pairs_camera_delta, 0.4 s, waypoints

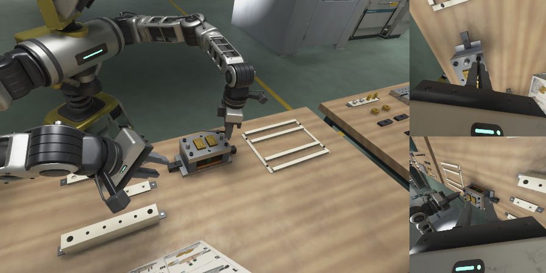R -104 67 475, 50 23 84, -61 78 15, 28. L 76 -10 698, -7 71 70, -5 70 -71, 5. Base. Camera 627, 8 -71 -70

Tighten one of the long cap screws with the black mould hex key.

R: position x=+0 y=+1 z=+1 | L: position x=+3 y=-3 z=-5 rotation rx=+2.8 ry=-26.2 rz=-26.0 grip=-5 | base forward=+0 left=+0 turn_left=+0.0
